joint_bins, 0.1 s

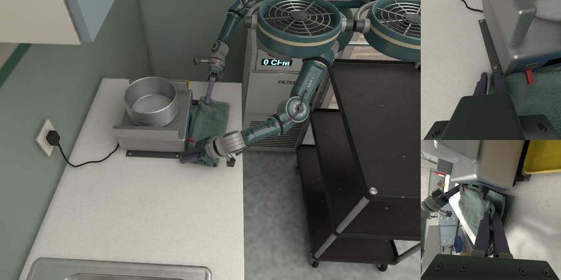R joints 90 -12 -137 60 -123 -17 128, 399 207 942, 18 85 -50, 14 -53 -84, 6. L joints 32 57 -11 49 89 -56 -48, 463 478 931, 72 -17 -67, -17 -98 7, 14. Torso joints 583. Camera 338 1072 1796, 4 -62 -79, -100 -5 0

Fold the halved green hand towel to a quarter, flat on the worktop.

128 128 128 128 128 128 128 22 128 129 128 130 128 128 130 44 128
